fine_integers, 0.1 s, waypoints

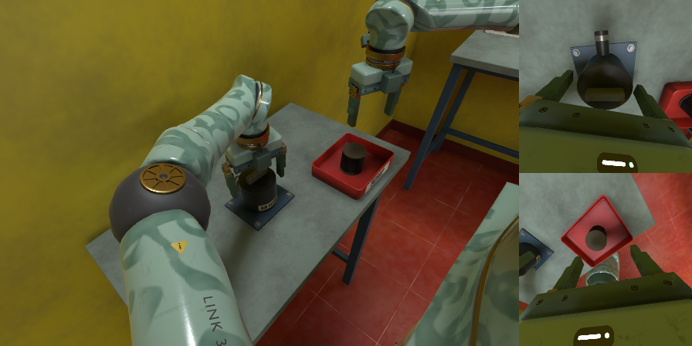R 428 -360 161, -1 1 -100, -40 -91 0, 85. L 535 -101 71, 0 0 -100, -25 -97 0, 110. Camera 183 178 551, 55 -44 -71, -69 -72 -8
42764,-36003,16070,-30693,6490,177,8542,53533,-10090,7051,31153,-4014,66,10977

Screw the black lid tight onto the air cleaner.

42805,-35977,16044,-30780,6373,210,8542,53535,-10079,9051,31147,-4056,75,11000
